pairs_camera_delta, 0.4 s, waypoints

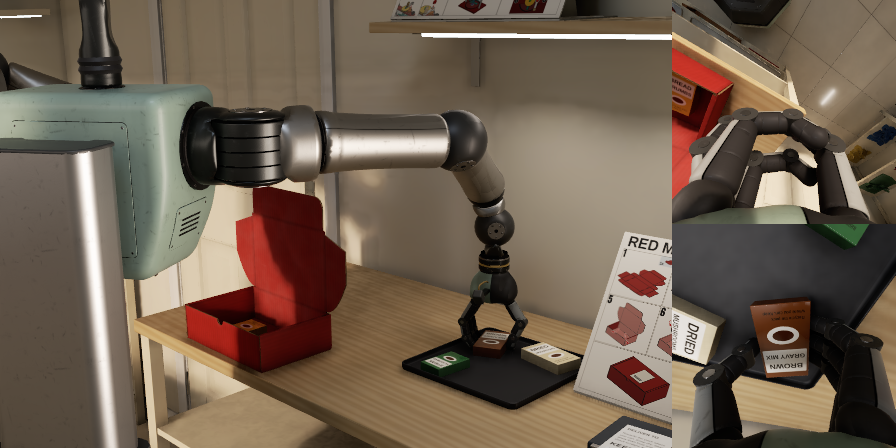R 313 232 1805, 3 97 24, -91 -7 42, 52, tips 0 -35 145, 23 35 146, 0 35 146, -23 35 146. L -426 90 1928, 2 97 24, -94 -6 34, 27, tips 0 -1 135, 23 20 91, 0 -46 146, -23 24 93. Base. Camera 685, -3 -97 -24

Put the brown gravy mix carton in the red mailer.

R: position x=+0 y=-9 z=-3 rotation rx=-0.2 ry=+0.1 rz=-0.2 grip=-16 thumb thumb_x=+0 thumb_y=+8 thumb_z=-1 index index_x=+0 index_y=-6 index_z=+0 middle middle_x=+0 middle_y=-7 middle_z=-1 ring ring_x=+0 ring_y=-6 ring_z=+0 | L: position x=+0 y=+0 z=+0 grip=-1 thumb thumb_x=+0 thumb_y=+0 thumb_z=+0 index index_x=+0 index_y=+0 index_z=+0 middle middle_x=+0 middle_y=+0 middle_z=+1 ring ring_x=+0 ring_y=+0 ring_z=+0 | base forward=+0 left=+0 turn_left=+0.0
